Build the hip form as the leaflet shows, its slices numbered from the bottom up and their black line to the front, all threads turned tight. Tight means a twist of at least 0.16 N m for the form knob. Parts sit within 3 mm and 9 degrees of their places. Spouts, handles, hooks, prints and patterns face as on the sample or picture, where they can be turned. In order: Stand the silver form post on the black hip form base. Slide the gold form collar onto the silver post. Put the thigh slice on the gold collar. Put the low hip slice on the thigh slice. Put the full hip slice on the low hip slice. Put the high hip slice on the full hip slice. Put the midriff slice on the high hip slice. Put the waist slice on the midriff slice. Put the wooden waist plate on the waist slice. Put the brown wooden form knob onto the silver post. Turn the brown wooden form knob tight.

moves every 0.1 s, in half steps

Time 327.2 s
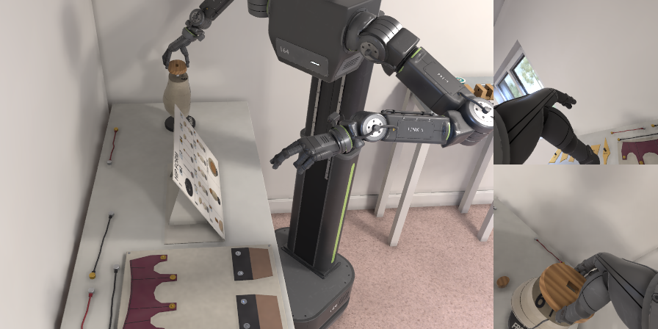C537 R440711689500600492402498481068t513500605i518581607m503580605r489578602l477579590e515616698 L530665467440579489567557547081t513510603i520411604m505411605r492467556l482467550e645651500

R500514500
R500512500
R500512500
R500512500
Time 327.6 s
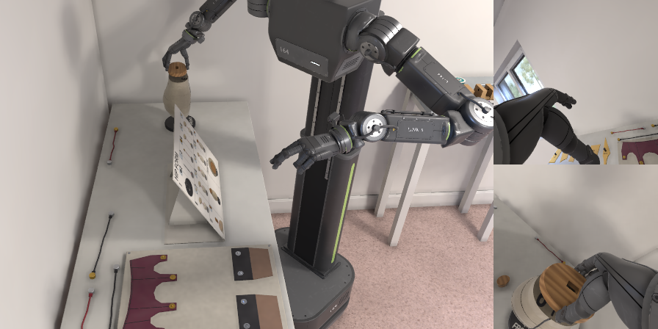C537 R440713689500600491402498481068t513500605i518581607m503580605r489578602l477579590e515619698 L530665467440579489567557547081t513510603i520411604m505411605r492467556l482467550e645651500

R500514498
R500514498
R502514498
R502512500t500517500m500491499r501496500
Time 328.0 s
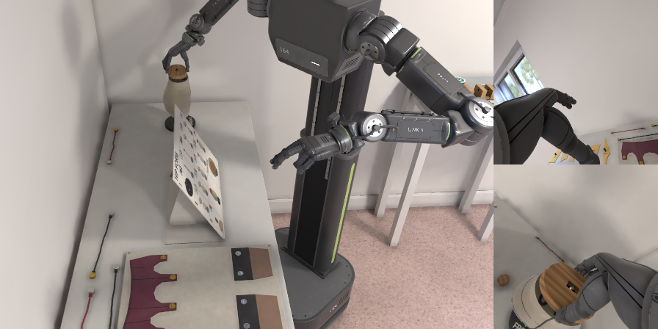C537 R440716689500600491402498481068t513500605i518581607m503580605r489578602l477579590e514621698 L530665467440579489567557547081t513510603i520411604m505411605r492467556l482467550e645651500

R500512500
R500512500
R502512500
hold
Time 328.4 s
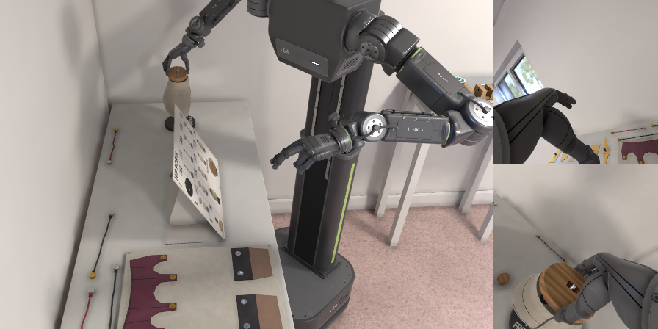C537 R440718689500600492402498481068t513500605i518581607m503580605r490578602l477579590e514623698 L530665467440579489567557547081t513510603i520411604m505411605r492467556l482467550e645651500

hold
hold
hold
R500502498502498500500
R498506498
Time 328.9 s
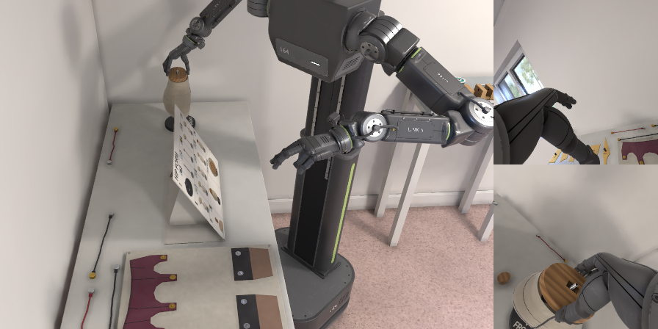C537 R440719689500600492402498480068t513500605i518581607m503580605r490578602l477579590e514623698 L530665467440579489567557547081t513510603i520411604m505411605r492467556l482467550e645651500

hold
Rt498517500i499498500m500491500
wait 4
R500502500
hold
hold
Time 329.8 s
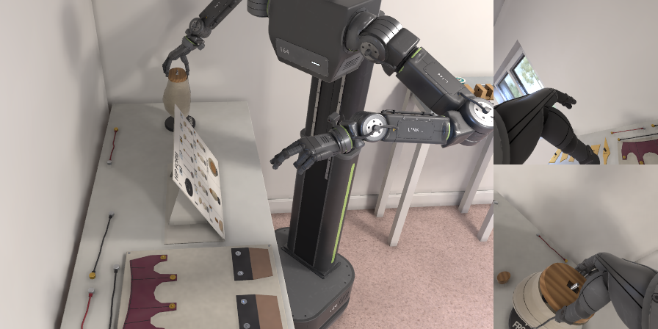C537 R440720689500600492402498480068t513500605i517581606m503580605r490578602l477579590e514624698 L531665467440579489567557547081t513510603i520411604m505411605r492467556l482467550e645651500

hold
Rt498512501i500498501m501493500r500497500
Rt499503500i500499500m500498500r500499500
Rt500499500i500501500m500501500r500501500l500501500
Rt500499500m500502500r500502500l500501499
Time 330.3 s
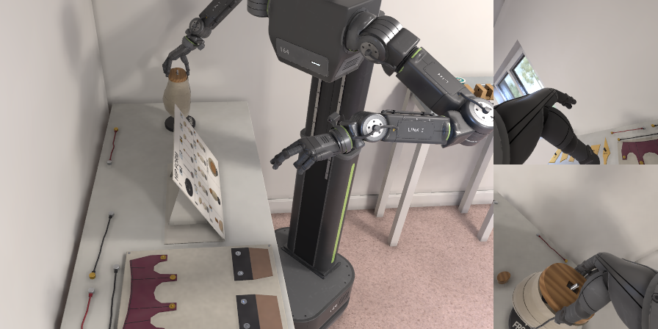C537 R440720689500600492402498480070t513498605i517581607m503580605r489578602l477579590e513624698 L531665467440579489567557547081t513510603i520411604m505411605r492467556l482467550e645651500

Rt500499500i500503499m500502500r500503500l500502499
Rt500499500i500503499m500503500r500503500l500503499
Rt500494499i500506498m500507500r500508500l499507497
Rt500487496i500515493m500512498r500512498l500512494
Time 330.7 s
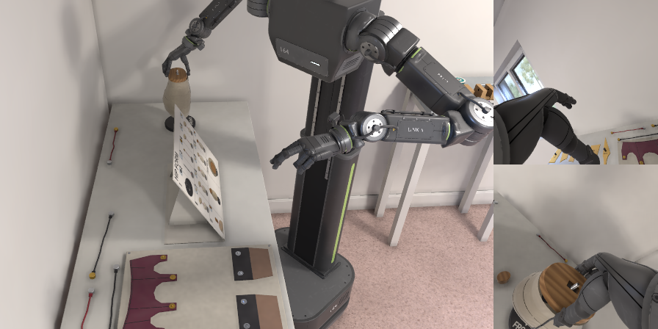C537 R440720689500600492402498480079t513494604i517584606m503586605r489585602l477582589e514624698 L530665467440579489567557547081t513510603i520411604m505411605r492467556l482467550e645651500

Rt500484494i500522488m500512496r500514496l500514491
Rt501483492i500521487m501516491r500518491l499515489
Rt498483489i501516488m501515490r500516490l497517484
Rl497513487
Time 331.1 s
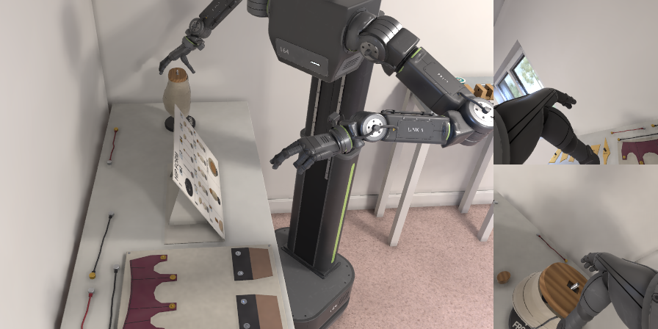C537 R440720689500600492402498480081t513473594i518607593m504605596r489605593l475601575e514624698 L530665467440579489567557547081t513510603i520411604m505411605r492467556l482467550e645651500

Rt499494493i500505495m500507494r500506495
Rt501498497i500502498m500505496r500505496
Rt500499498
Rt500499499
hold
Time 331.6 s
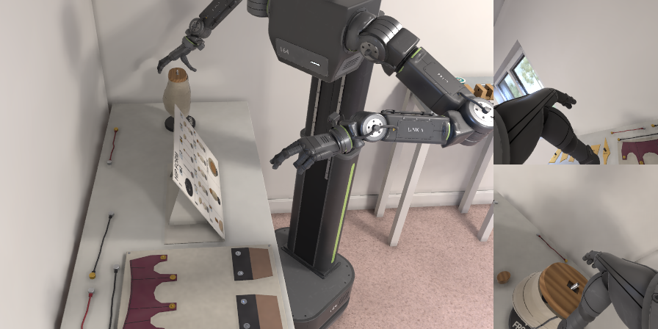C537 R440720689500600492402498480081t512469589i518610590m504611591r489611588l474605570e514624698 L530665467440579489567557547081t513510603i520411604m505411605r492467556l482467550e645651500

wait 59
R502496498m500499500r500499501l500499501
R501474494t500506505i500494505m500494505r500493505l502495506
R500452486502498498500t500511508i500488509m500488509r500488509l502490510
R494440451507492495500t500511508i500488509m500489509r500488509l502489510
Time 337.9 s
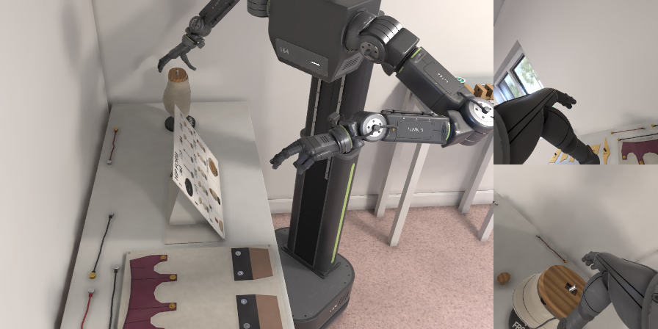C537 R440717689500600493402499480081t512473593i518605594m504606595r489605593l476600576e513620698 L530664467440579489567557547081t513510603i520411604m505411605r492467556l482467550e645651500

R491446414511486489500i500487508m500488508r500488508l501489509
R487460381514480486500t500504503i500489507m500489507r500490506l500495504
R489476366514480482500t500503502i500495503m500494503r500494503l500495504
R493504360512482483500t500505503i500496503m500495503r500496502
